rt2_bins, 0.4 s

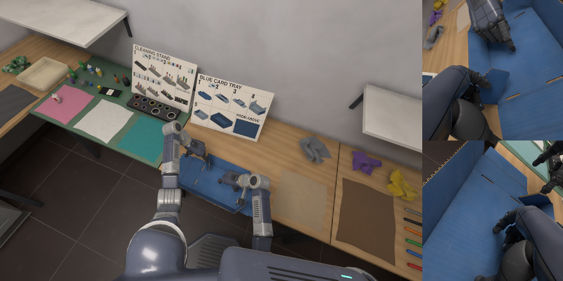R 422 57 16, 1 0 -100, 29 96 0, 47, tips 13 4 123, 15 90 124, 6 43 74, -10 40 66, -21 39 60. L 514 240 71, 0 0 -100, 3 100 0, 69, tips 15 12 123, 15 -100 125, 6 -43 74, -10 -41 66, -21 -39 60. Base. Camera 96 121 1004, 50 7 -86, 21 -98 5

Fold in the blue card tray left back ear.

0 128 128 128 128 128 128 169 128 129 128 128 128 127 128 128 128 128 128 128 128 128 128 127 139 129 128 128 128 76 128 128 128 128 129 128 128 128 128 128 128 128 128 128 128 128 128 128
